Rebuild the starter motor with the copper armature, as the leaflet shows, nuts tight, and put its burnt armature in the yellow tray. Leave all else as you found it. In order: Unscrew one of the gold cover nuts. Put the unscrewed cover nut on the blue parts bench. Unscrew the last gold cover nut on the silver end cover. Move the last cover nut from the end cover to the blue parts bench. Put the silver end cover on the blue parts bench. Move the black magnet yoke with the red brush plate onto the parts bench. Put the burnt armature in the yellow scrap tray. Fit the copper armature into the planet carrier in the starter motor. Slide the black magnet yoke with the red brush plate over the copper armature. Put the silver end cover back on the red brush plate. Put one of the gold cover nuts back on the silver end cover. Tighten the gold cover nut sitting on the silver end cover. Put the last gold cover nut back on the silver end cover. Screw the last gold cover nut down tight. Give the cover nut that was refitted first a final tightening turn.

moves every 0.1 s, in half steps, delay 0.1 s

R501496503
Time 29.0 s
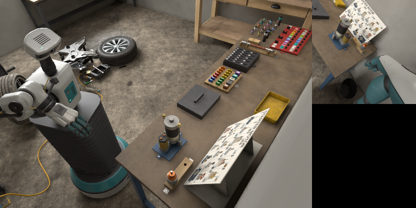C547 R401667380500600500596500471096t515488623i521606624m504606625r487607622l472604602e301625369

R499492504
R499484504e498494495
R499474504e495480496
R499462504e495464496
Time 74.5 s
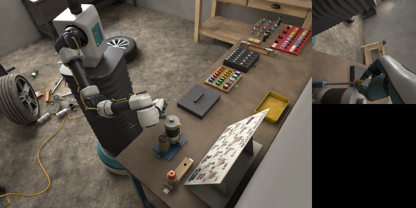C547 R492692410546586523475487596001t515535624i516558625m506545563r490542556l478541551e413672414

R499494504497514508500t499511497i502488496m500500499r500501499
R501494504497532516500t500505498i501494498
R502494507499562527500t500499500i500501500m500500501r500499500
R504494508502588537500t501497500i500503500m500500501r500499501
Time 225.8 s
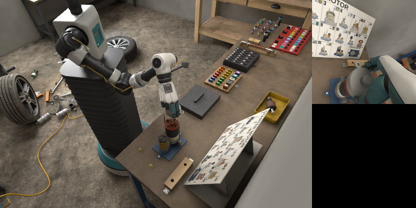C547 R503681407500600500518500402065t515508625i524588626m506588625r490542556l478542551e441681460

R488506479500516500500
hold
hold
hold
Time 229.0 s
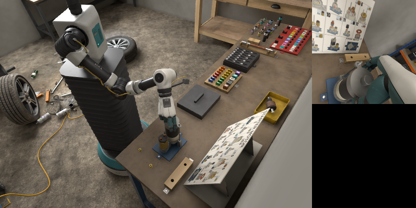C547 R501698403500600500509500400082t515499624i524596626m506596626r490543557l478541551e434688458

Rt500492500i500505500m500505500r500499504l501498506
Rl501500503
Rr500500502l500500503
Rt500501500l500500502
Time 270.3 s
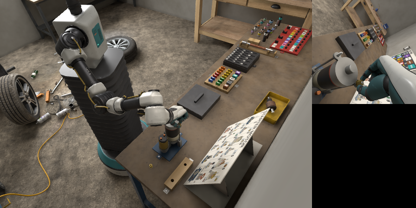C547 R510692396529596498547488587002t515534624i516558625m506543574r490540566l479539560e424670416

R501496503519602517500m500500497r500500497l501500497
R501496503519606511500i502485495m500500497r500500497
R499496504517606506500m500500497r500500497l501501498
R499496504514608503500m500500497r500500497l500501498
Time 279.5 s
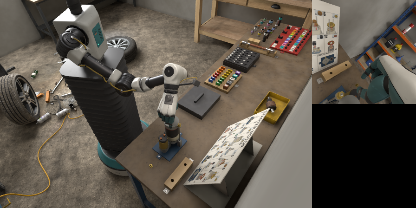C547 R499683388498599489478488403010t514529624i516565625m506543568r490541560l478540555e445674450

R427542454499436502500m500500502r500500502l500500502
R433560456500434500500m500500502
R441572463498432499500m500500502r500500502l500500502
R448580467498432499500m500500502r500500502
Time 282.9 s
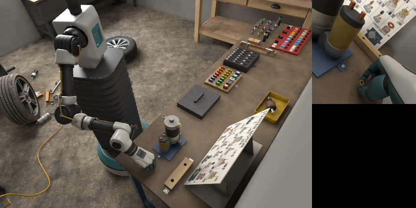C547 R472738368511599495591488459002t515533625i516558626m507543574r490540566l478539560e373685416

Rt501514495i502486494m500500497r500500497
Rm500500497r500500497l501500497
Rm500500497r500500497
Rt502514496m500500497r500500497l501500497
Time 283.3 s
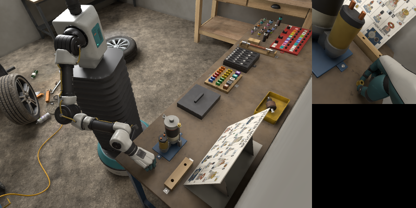C547 R472738368511599495591488459001t515534624i516557625m507543571r490540563l479539557e373685416

Rm500500497r500500497
Rm500500497r500500497l500500498
Rm500500497r500500497l500500498
R502494501
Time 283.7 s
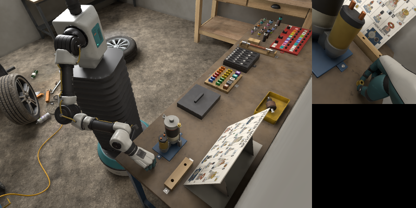C547 R472738368511599495591488459001t515534624i516557625m507544567r490540559l479539554e373685416

R501484503500498500500m500500497r500501498l500501498
R501464504500494500500
R503440510500484500500
R507420515500472500500m500501498r499501499l500501499
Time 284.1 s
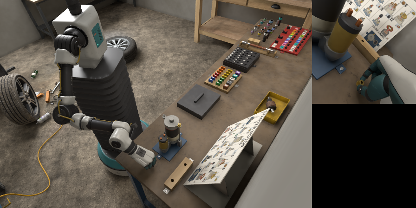C547 R472734368511599495592488462001t515534624i516557625m507544564r491541557l479540552e372683414

R512406525500456500500
R514400532500444500500
R515400535500440500500r500502499l500501499
R519400538500440500500
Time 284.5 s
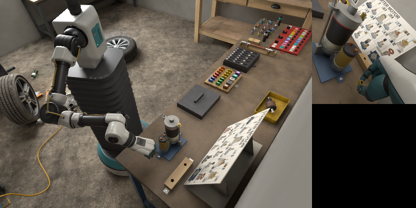C547 R474715374512599499599488495002t515534624i516557625m507545563r490541556l478541551e369668402

R522402541502440501500
R524404546502438501500
R528408554503436499500
R532418562503438499500
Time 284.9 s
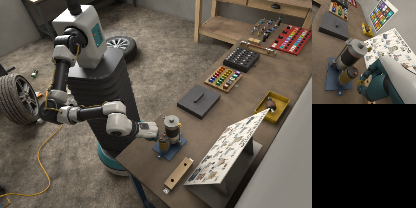C547 R479695382511599504592488538002t515534624i516557625m507545563r490543556l478542551e376658396

R535430571500438500500
R538446579500438500500
R542468586501440503500
R543488585501444503500
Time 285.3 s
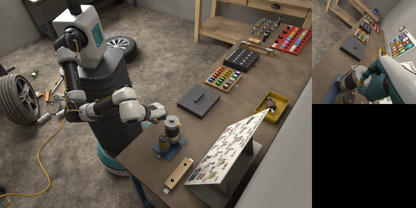C547 R486682397509599509566487574002t515534624i516557625m507545562r490543556l478542551e398666402

R533508569499456502500
R520516547500470500500
R505510523500486500500
hold
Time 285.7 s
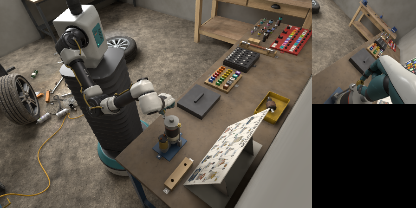C547 R493684410505599511541488590002t515534624i516557625m507545562r490543556l478542551e418671413

hold
Rt503514495i502488496
hold
hold
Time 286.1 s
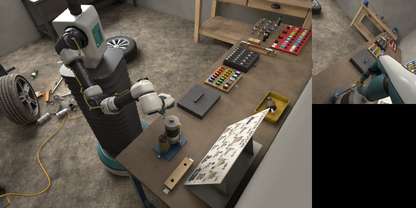C547 R492684410505599511541488590001t516534624i516557625m507545562r490543556l478542551e418671414

R499498504
hold
hold
R499496504
hold
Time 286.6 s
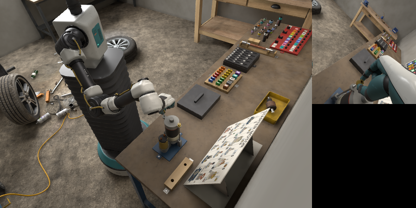C547 R492685410505599511542488590001t517535624i516558626m507545562r490543556l478542551e418671414

R499496504t500512496i502486495
R499502502500494500500
R499508502501486498500
R499510504501486498500
R499508504500488500500
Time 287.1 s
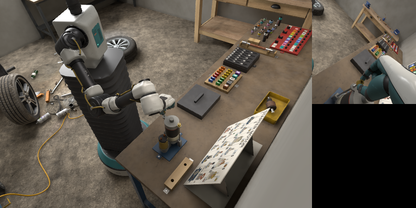C547 R493686410505599512537487592001t516535624i516558626m507545562r490543556l478542551e420671414

R499508504498492499500
R499508502
R497506501
hold
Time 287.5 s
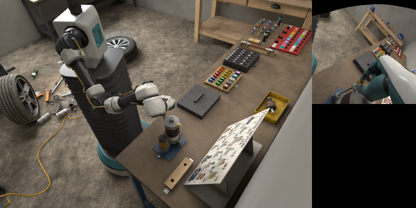C547 R493689410505599512532488594001t516535624i516558626m507545562r490543556l478542551e421672416

hold
R499496504
hold
R499504504
R499514504
R499512504
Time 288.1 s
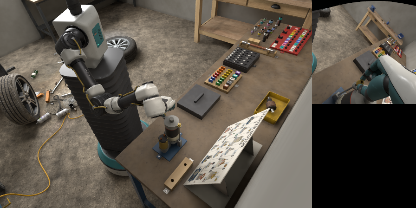C547 R493690410505599511532488594001t516535624i516558626m507545562r490543556l478542551e421673416

hold
R499498504
hold
hold
R499496502500516500500
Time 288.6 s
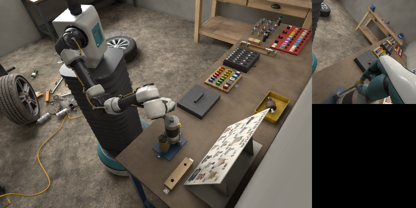C547 R493692410505599511532488594001t516535624i516557626m507545562r490543556l478542551e421673416

R497498501500536500500
R496498501500566500500
R496498501500592500500
R495498502500602500500
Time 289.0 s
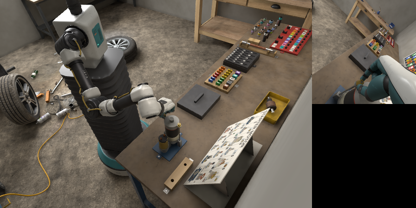C547 R493692410507599510555488583001t516535624i516557626m507545562r490543556l478542551e411676413

R497498503500604500500
R499498504501598498500
R499498504499590497500
R499498504498586499500
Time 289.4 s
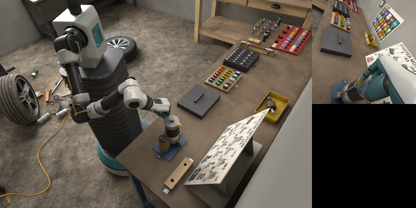C547 R492692410512599503596488525001t515535624i516558626m507545562r490543556l478542551e395683415

R499498504500584500500
R499498502500584500500
R499498502500586500500
R499498504503590499500
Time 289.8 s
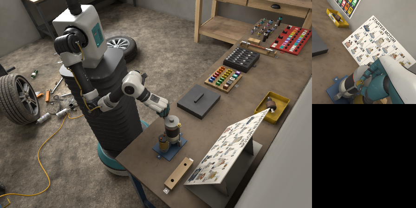C547 R492692410513599496592487464001t515535624i516557626m507545562r490543556l478542551e404697437

R497498503506596496500
R497498503507600492500
R496498505507604486500
R495500507505606479500
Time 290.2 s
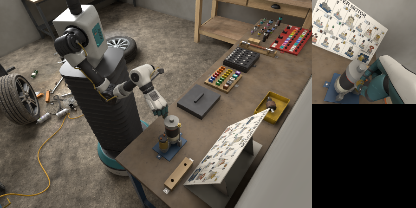C547 R492692410513599493548487413001t515535624i516557626m507545562r490543556l478542551e419698461

R495500507501606473500
R495500509493602470500
R496500511488600466500
R498502512480598466500
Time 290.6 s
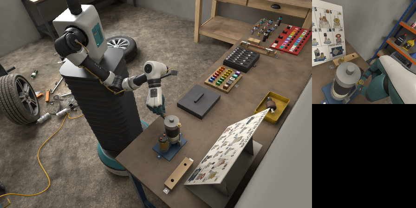C547 R491692411522596480471487405001t515535624i516557626m507545562r490543556l478542551e428694472

R500502513475588468500
R499500508483552481500
R499498504
hold
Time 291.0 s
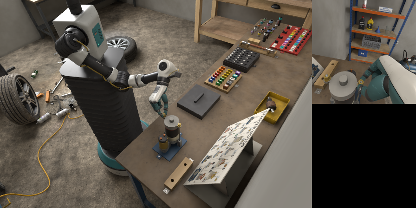C547 R491692412522586454422487439001t515535624i516558626m507545562r490543556l478542551e434689474

hold
R497496501505486504500t502508498i502491497
R498496499511468510500t500502499i500498499
R499496496516440520500t500498500i500502500
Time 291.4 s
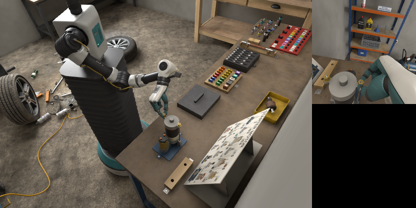C547 R491692412523587456424488436001t515535624i516558626m507545562r490543556l478542551e433690474

R500494494519416530500t499497500i499503500
R500494494515402535500t499496500i499503500
R501494496509394535500i500502500
R503494499502392532500t499500500i500502500m500500501
